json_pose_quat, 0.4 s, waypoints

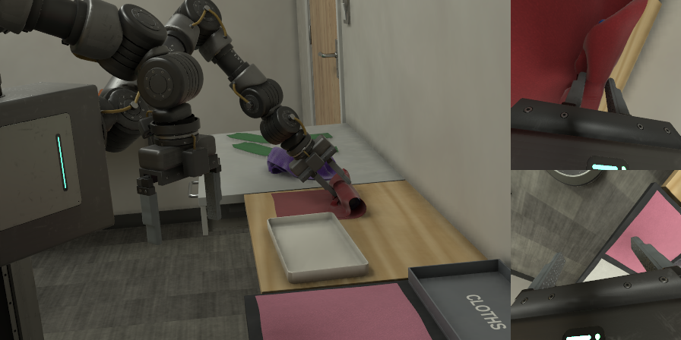R 453 59 202, 0 0 -100, 0 100 0, 110. L 234 769 44, 46 45 -76, 56 52 64, 33. Base. Camera 1195 -618 532, -64 73 -25, 76 65 -7
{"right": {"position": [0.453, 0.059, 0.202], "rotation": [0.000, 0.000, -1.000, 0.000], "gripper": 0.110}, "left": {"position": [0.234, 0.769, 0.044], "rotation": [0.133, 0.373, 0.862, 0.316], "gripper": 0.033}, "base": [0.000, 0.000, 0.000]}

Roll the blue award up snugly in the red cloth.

{"left": {"position": [0.234, 0.770, 0.038], "rotation": [0.188, 0.344, 0.805, 0.445], "gripper": 0.024}}
